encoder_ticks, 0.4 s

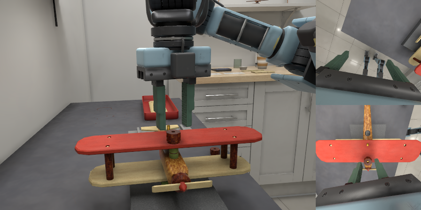R joints 146 26 -103 89 -69 89 152, 542 -117 167, 0 -1 -100, -100 2 0, 36. L joints 145 41 -90 112 -68 97 -108, 445 169 202, 0 0 -100, 0 -100 0, 110. Torso joints 323. Base. Camera 713 254 288, -35 -91 -22, -93 36 -3
3709,2341,879,3064,1258,3055,3781,36,3702,2520,1026,3328,1270,3155,825,110,323,0,0,2048

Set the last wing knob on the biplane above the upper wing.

3727,2447,903,3210,1253,3070,3633,36,3702,2520,1026,3328,1271,3156,825,110,323,0,0,2048
